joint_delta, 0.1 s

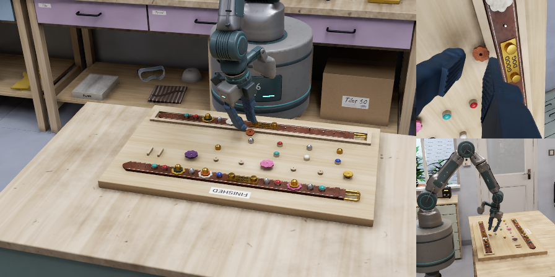R joints 8 37 119 16 39 -69, 441 -14 77, -20 20 -96, -70 65 29, 25. Torso joints 264. Camera 1890 63 888, -85 -11 -51, -11 99 -3

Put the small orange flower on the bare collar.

R511497511539482548501
